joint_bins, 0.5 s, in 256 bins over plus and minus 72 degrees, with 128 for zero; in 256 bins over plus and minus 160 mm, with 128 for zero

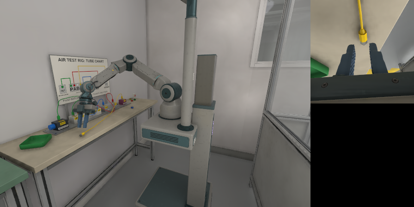R joints 12 58 66 104 136 -42 140, 463 360 55, -12 40 -91, -95 -30 0, 23. Torso joints 469. Base. Camera -229 847 376, 42 -87 -25, -90 -43 -1

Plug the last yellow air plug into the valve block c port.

123 132 122 127 124 134 129 53 128 128 128 128
